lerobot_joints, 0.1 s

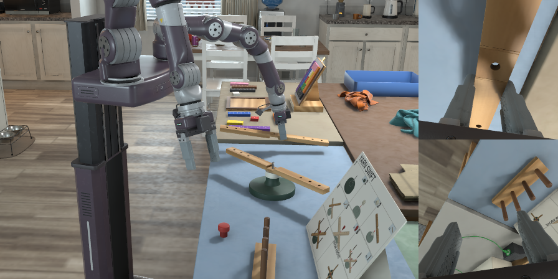R joints 30 7 55 97 -4 2 3, 387 -378 312, 28 -16 -95, 50 87 -1, 72. L joints 46 92 0 60 8 16 -39, 431 557 76, 17 13 -98, -25 96 8, 34. Torso joints 922. Base. Camera 783 -1507 808, -30 89 -34, 95 32 0
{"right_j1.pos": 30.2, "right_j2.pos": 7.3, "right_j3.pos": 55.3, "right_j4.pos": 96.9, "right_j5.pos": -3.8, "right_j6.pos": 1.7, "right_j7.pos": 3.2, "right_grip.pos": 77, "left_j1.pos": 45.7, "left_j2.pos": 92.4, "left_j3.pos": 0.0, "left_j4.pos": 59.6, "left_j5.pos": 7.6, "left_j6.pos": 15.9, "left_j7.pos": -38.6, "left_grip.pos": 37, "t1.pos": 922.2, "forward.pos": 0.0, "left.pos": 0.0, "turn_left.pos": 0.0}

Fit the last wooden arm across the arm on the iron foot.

{"right_j1.pos": 30.2, "right_j2.pos": 7.4, "right_j3.pos": 55.2, "right_j4.pos": 96.9, "right_j5.pos": -3.7, "right_j6.pos": 1.7, "right_j7.pos": 3.2, "right_grip.pos": 77, "left_j1.pos": 44.2, "left_j2.pos": 89.2, "left_j3.pos": 0.8, "left_j4.pos": 63.3, "left_j5.pos": 0.4, "left_j6.pos": 14.6, "left_j7.pos": -29.6, "left_grip.pos": 0, "t1.pos": 922.2, "forward.pos": 0.1, "left.pos": 0.0, "turn_left.pos": 0.0}
